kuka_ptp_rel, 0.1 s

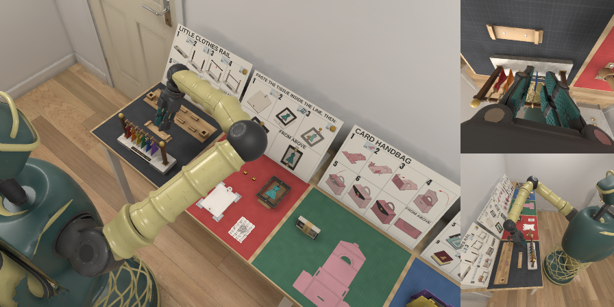R joints 121 30 60 105 -41 -75 78, 619 -22 145, -40 15 -91, -37 -93 1, 24. Torso joints 529. Base. Camera -83 -691 1310, 51 26 -82, 50 -86 4

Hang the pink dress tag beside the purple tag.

PTP_REL {A1 0.34, A2 -0.29, A3 -0.68, A4 -0.97, A5 0.81, A6 2.27, A7 4.73}
SET_torso({t1 -1.2})
